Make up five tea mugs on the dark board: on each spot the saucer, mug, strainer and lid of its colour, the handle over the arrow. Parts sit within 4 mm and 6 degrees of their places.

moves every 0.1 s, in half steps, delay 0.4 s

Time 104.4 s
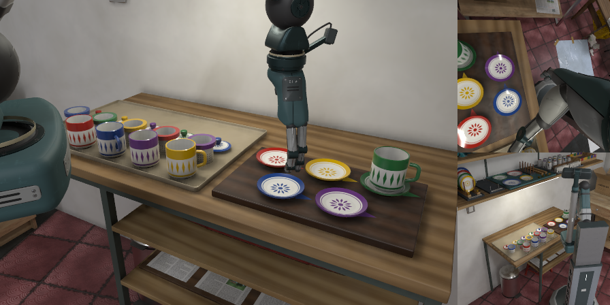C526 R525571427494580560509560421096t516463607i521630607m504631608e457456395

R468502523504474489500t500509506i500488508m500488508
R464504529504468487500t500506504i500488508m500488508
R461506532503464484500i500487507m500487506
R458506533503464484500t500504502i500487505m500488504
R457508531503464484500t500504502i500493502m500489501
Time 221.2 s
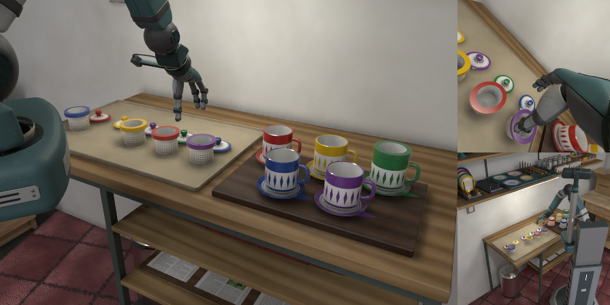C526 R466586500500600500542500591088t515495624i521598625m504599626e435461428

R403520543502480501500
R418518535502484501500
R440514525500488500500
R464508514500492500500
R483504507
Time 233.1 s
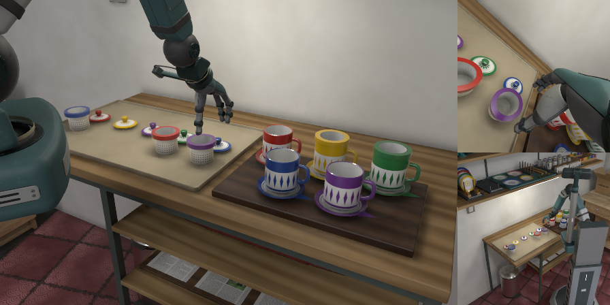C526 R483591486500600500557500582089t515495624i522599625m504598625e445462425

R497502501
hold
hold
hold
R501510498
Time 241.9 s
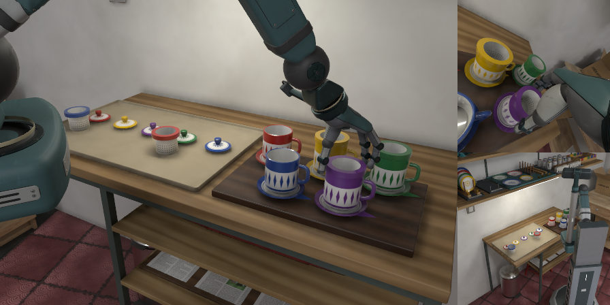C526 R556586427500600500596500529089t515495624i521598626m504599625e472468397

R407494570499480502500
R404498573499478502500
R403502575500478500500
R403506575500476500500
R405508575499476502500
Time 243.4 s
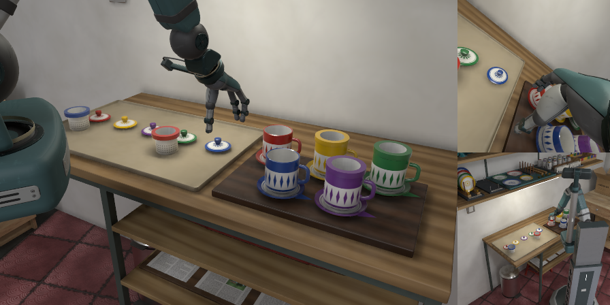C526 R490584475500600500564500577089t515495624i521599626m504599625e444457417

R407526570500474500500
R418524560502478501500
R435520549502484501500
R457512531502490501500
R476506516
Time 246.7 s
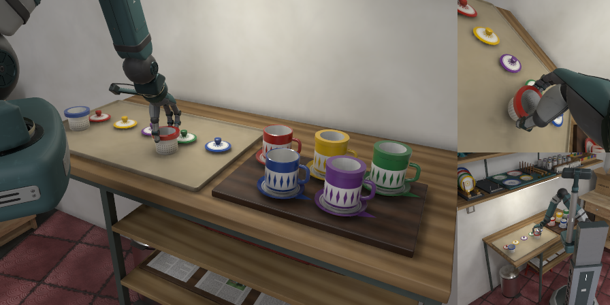C526 R453603502500600500533500594073t515503624i521590626m504591625e435470439

Rt501516499
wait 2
R500498500
R500486500
R505472497500502500500
R524458491500506500500
R547446485500510500500
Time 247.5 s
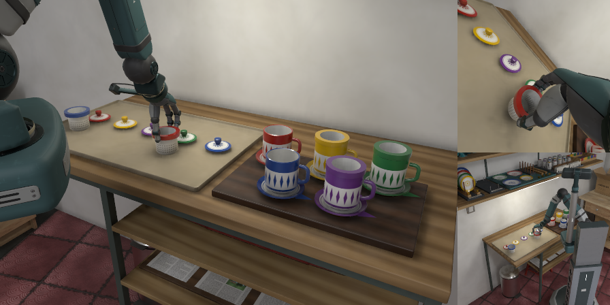C526 R453602502500600500533500594071t515504624i521590626m504591626e435470439

R567440479500514500500
R579438474500518500500
R589442471500520500500
R594446468500520500500
R598452468498522499500
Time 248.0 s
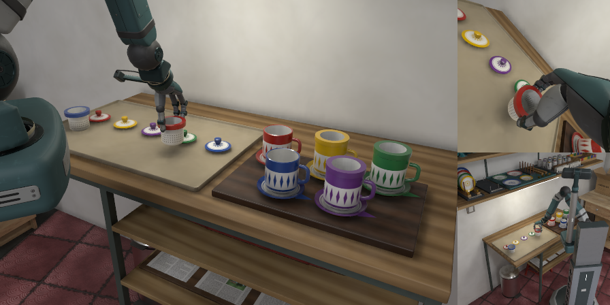C526 R462591500500600500540500592071t515504624i521590626m504591626e436463431

R602456467500522500500
R603464465500520500500
R605466466500520500500t502517500
R606474464500520500500
R606480464500520500500
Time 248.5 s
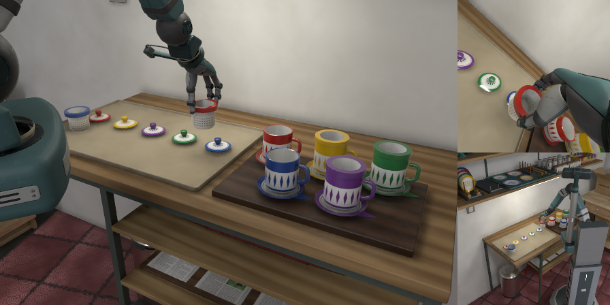C526 R486578492500600500557500582071t515504624i521590626m504591626e441457420

R606488464500520500500
R603496465501518498500
R587504468501514498500
R568508475501510498500
R543506484500506500500
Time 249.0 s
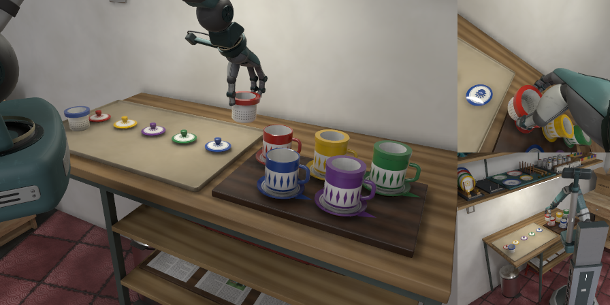C526 R513571484499600500571501570071t516505625i521590626m504591626e450459415

R522504490500504500500
R508502494
R503502497
hold
hold
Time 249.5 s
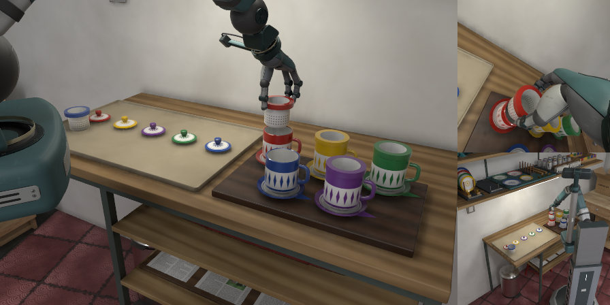C526 R528573479499600500577500564071t516505625i521590626m504591626e457463415

hold
R501510498
R501522496
R501540496
R501550498
R500554500
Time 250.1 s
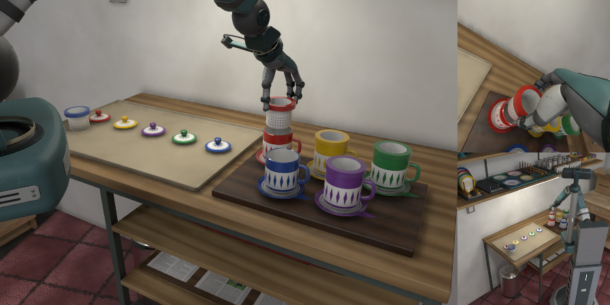C526 R528574479500600500577500564071t516505625i521590626m504591626e457463415

R500548500
R500532500
R501518498t500516499
hold
hold
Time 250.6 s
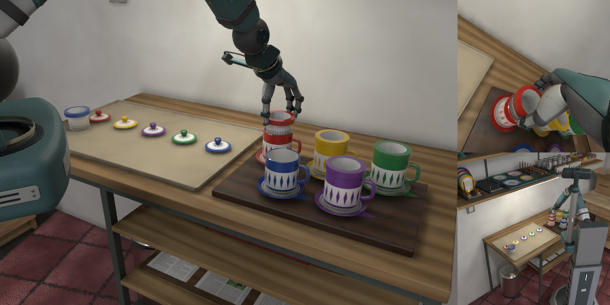C526 R529585478500600500577500563071t516505625i521590626m504591626e462469419

hold
R500500500t500512500i500492500m500496499
Rt500504500i500497500m500499500
Rt500499500i500501500m500501500
Rt500497500i500503500m500503500
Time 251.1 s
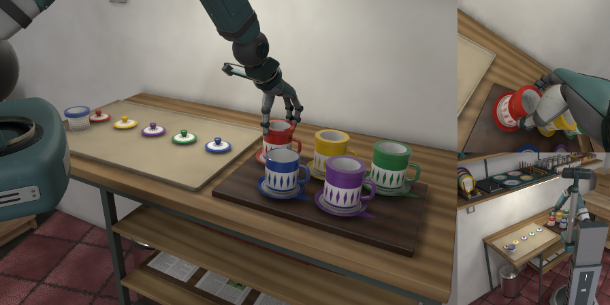C526 R529589478500600500577500563073t515503624i521591625m504591625e463471420

Rt500495500i500505500m500505500
Rt500491500i500509500m500509500
Rt500493500i500506500m500505500
Rt500496500i500502500
hold
Rt500501500
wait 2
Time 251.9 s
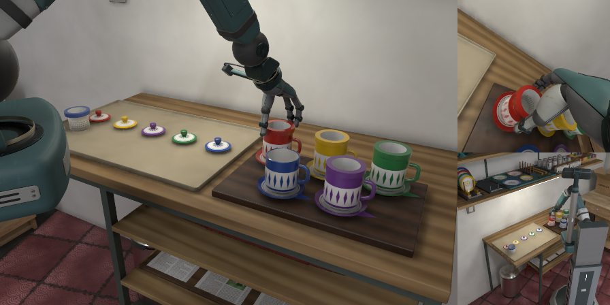C526 R529589478500600500577500563088t515495624i521598626m504599625e463471420

R500486500
R495472503
R474460511500496500500
R449458522500490500500
R424466535500484500500
R407478542500482500500
R400488546500480500500
R397494548499480502500
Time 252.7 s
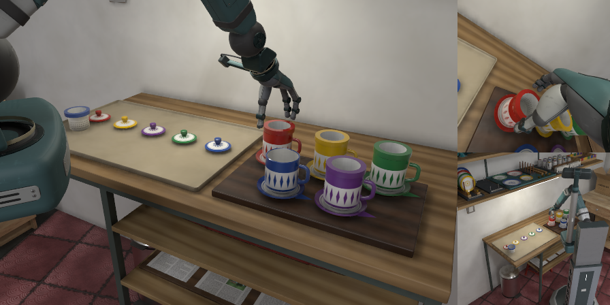C526 R523582481500600500575500566088t515495624i521598626m504599625e458466418

R395498547499478502500
R395500549500478500500
R395502549500478500500
R395502549499478502500
R395504549499478502500
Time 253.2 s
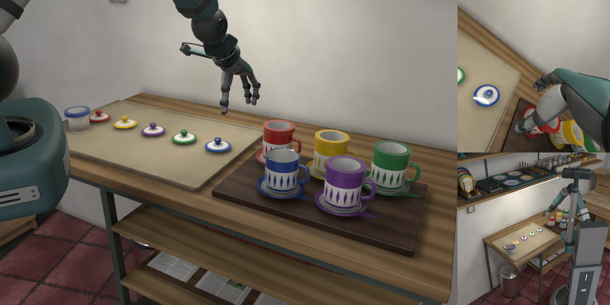C526 R498578492500600500562500579088t515495624i521598626m504599625e446460421

R393506548500476500500
R393508548502476501500
R395508547502478501500
R395508547499478502500
R395510547499478502500
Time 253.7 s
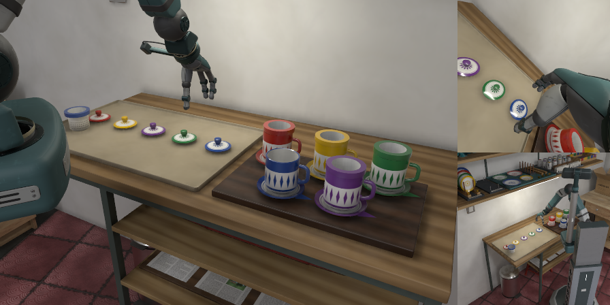C526 R471579504500600499544500590088t515495624i521598626m504599625e437459425

R393510548500478500500
R393512548502476501500
R396512545502478501500
R394512545500478500500
R393514546500480500500
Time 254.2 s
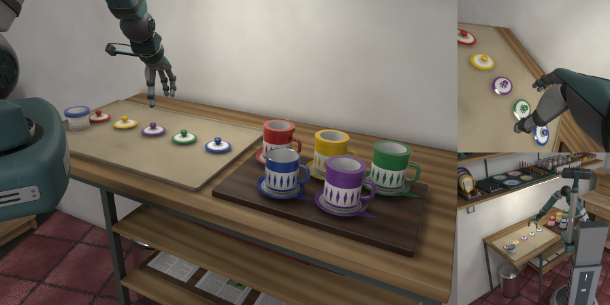C526 R445582516500600499525501597088t515495624i521598626m504599625e427462432

R393514546500480500500
R396516545502480501500
R396516545502482501500
R396518545502482501500
R396518545500482500500
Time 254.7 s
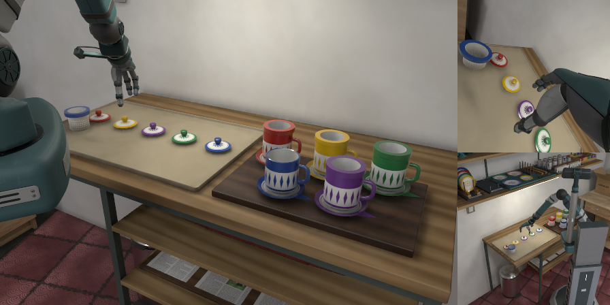C526 R418585528500600499505501600088t515495624i521598626m504599625e417467440

R398520544500484500500
R403518541502486501500
R417518533502488501500
R433516525502490501500
R459510517500494500500
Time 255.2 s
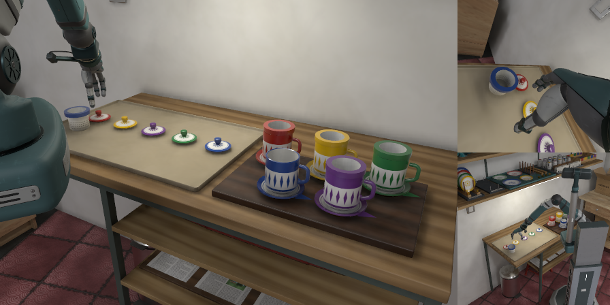C526 R391590540500600499488501599088t515495624i521598626m504599625e406477448

R479504508
R491502501
R496500501502500501500
hold
hold
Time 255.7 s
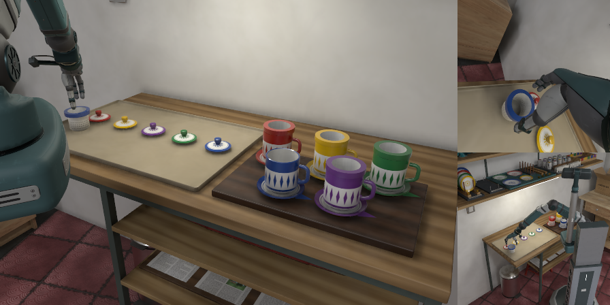C526 R377594546500600499480501598088t515495624i521598626m504599625e399485452

hold
R500510500
R500524500
R500536500
R500538500
R501530498
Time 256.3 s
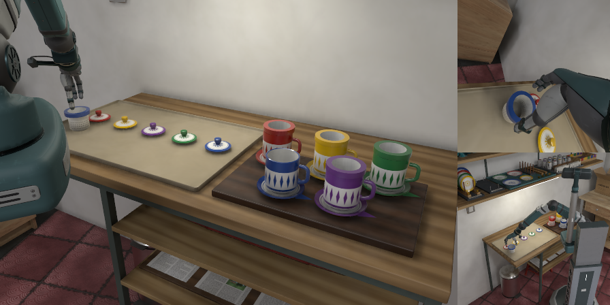C526 R376594546500600500480500598088t515495624i521598626m504599625e399485452

R501518498
hold
R500502500
hold
hold
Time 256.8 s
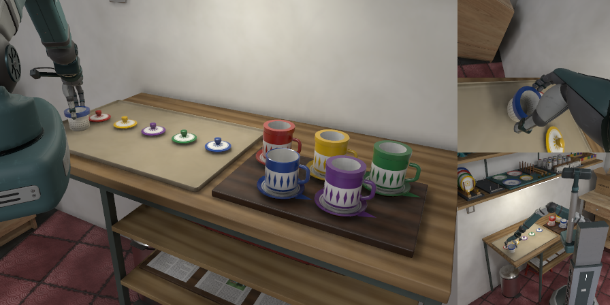C526 R376602546500600500480500598088t515495624i521598626m504599625e399490455

Rt500506500i500496500m500495500
hold
Rt500506500i500496500m500495500
Rt500505500i500496500m500495500
Rt500506500i500496500m500495500
Rt500506500i500496500m500495500
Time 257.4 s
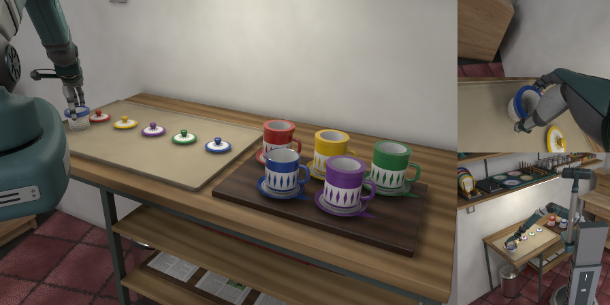C526 R376603546500600500480500598081t515500624i521595626m504595625e399490455

Rt500501500i500501500m501500500
Rt500506501i500498500m500498500
Rt500513500i500494500m500496499
Rt500518500i499490501m500494500
hold
Ri499489500m500493499
Rm500492499
Ri500489500
Rt501517499i500490500m501494500
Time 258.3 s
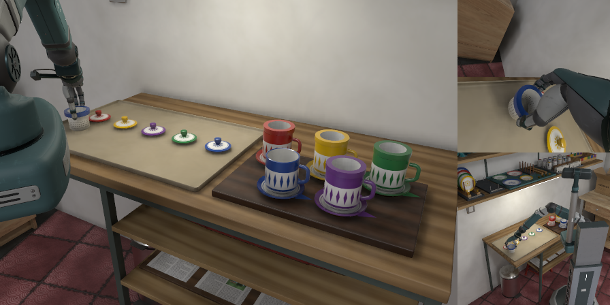C526 R376603546500600500480500598071t515505625i521591626m504592625e399490455

hold
R501496498
R501486498
R506472495
R527462481500504500500
R553458464500508500500
R572456451500510500500
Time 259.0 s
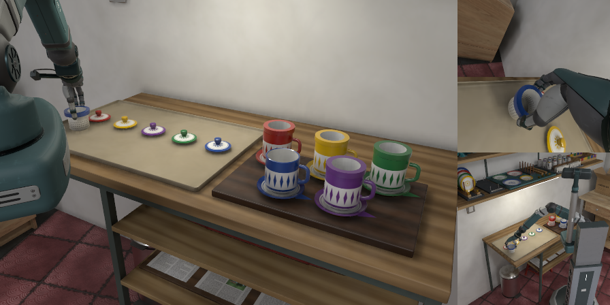C526 R376602546500600500480500598071t515505624i521590625m504591625e399490454

R583456442500512500500
R588460439498514499500
R592462439498516499500
R593466437498518499500
R593468437500518500500
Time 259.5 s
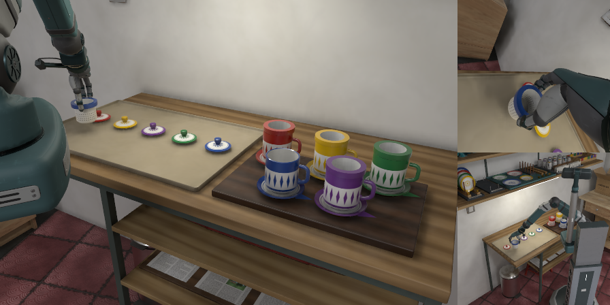C526 R390591536500600501487499599071t515505624i521590625m504591625e405476447

R595470437498518499500
R595470437498520499500
R597472436498520499500
R597476436498520499500
R597478436500522500500
